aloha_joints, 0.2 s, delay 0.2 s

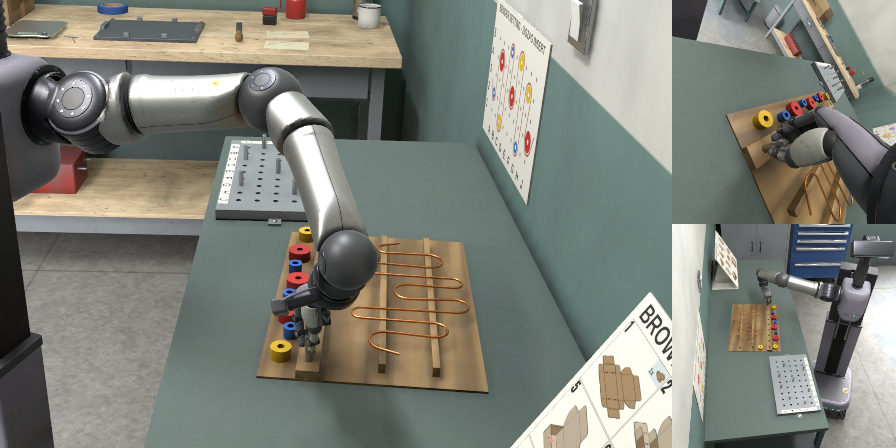R joints 140 72 -107 73 -115 102 -1, -29 -552 48, 1 0 -100, 78 63 0, 3, tips 13 32 104, 20 49 105, 5 46 105, -8 34 54. Torso joints 775. Base. Camera -938 -889 689, 86 29 -43, 34 -94 4
[2.442, 1.265, -1.866, 1.272, -1.999, 1.784, -0.020, 0.04, 0.013, 0.032, 0.104, 0.020, 0.049, 0.105, 0.005, 0.046, 0.105, -0.008, 0.034, 0.054, 0.775, 0.000, 0.000, 0.000]

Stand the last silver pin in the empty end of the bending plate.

[2.386, 1.036, -1.797, 1.521, -2.051, 1.765, -0.050, 0.00, 0.013, 0.037, 0.103, 0.019, 0.045, 0.104, 0.005, 0.044, 0.104, -0.008, 0.035, 0.051, 0.775, 0.000, 0.000, 0.000]
